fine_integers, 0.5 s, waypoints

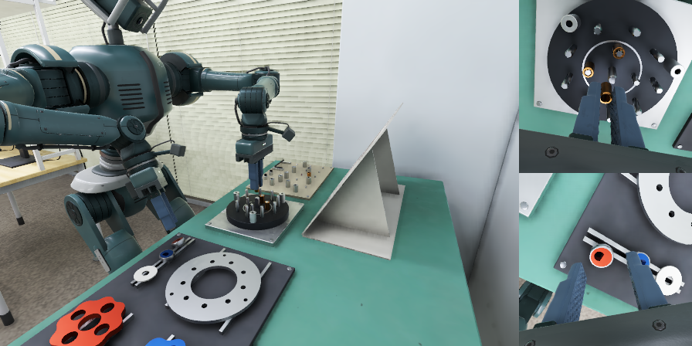R 355 -202 61, 43 -1 -90, 63 -71 31, 42. L 458 5 87, -1 0 -100, 0 -100 0, 12. Base. Camera 780 -574 363, -44 82 -35, 89 46 -3
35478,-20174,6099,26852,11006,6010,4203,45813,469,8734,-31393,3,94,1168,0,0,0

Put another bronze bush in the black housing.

35475,-20173,6087,26858,11010,6014,4203,46121,-3136,7414,-31426,-4,29,0,-3,-9,0
